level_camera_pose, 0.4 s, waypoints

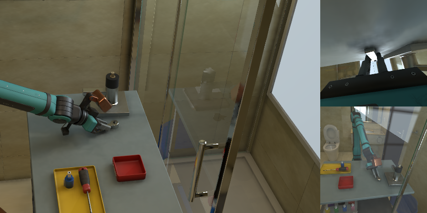R -76 1236 1571, 68 59 43, -54 0 84, 19. Base. Camera 2104, 6 58 81, 99 -11 0
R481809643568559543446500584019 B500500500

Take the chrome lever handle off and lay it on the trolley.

R481809643568559543446500584042
